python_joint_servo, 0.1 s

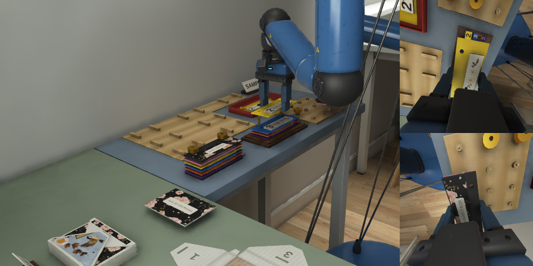R joints -11 -26 127 0 -102 -80, 269 -179 52, 0 0 -100, 100 1 0, 57. L joints -30 -12 124 0 -112 -56, 313 80 87, 0 0 -100, -100 -7 0, 57. Torso joints 666. Base. Camera -392 1066 504, 66 -65 -38, -71 -70 -6
right.servo_j([-0.192, -0.454, 2.225, -0.001, -1.772, -1.391])
right.gripper.move(0.057)
left.servo_j([-0.526, -0.209, 2.156, 0.001, -1.950, -0.977])
left.gripper.move(0.057)
torso.move(0.666)
base.move(0.000, 0.000, 0.000)

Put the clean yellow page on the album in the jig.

right.gripper.move(0.053)
left.servo_j([-0.533, -0.214, 2.158, 0.000, -1.946, -1.026])
left.gripper.move(0.053)
